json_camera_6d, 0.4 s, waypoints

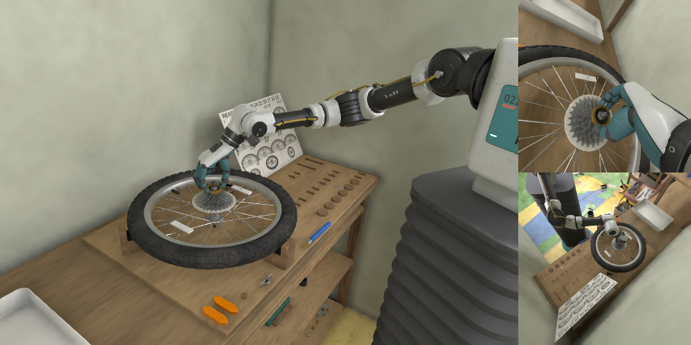R -134 41 1083, -4 89 45, -91 15 -38, 37, tips 13 20 124, 25 71 125, 6 72 125, -9 41 57, -21 41 52. Base. Camera 1477, 4 -89 -45
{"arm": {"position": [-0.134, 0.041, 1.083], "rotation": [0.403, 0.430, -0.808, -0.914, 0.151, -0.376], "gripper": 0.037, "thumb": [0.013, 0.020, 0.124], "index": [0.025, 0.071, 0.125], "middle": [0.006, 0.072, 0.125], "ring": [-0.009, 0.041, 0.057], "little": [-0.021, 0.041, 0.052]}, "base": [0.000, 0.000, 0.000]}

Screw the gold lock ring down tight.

{"arm": {"position": [-0.135, 0.041, 1.082], "rotation": [-0.227, 0.429, -0.874, -0.973, -0.134, 0.187], "gripper": 0.022, "thumb": [0.019, 0.041, 0.119], "index": [0.023, 0.059, 0.122], "middle": [0.006, 0.060, 0.121], "ring": [-0.010, 0.043, 0.056], "little": [-0.021, 0.041, 0.051]}, "base": [0.000, 0.000, 0.000]}
